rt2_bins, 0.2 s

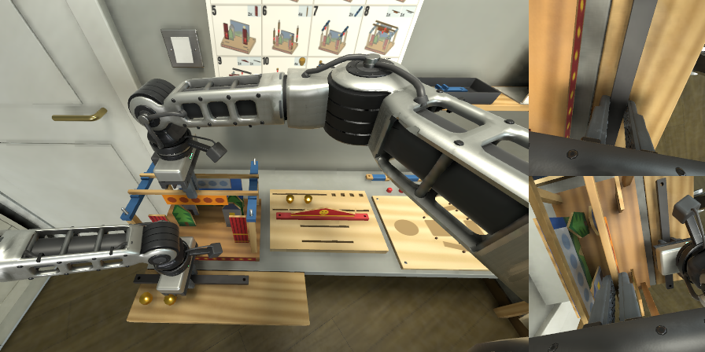R 429 118 230, 0 0 -100, -99 13 0, 7. L 304 156 34, 0 0 -100, -99 13 0, 19. Base. Head -7 47. Camera 119 -10 593, 68 -8 -73, -12 -99 0

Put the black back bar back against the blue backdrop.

0 128 128 124 128 128 128 255 128 128 128 128 128 128 230 128 128 128 128 128
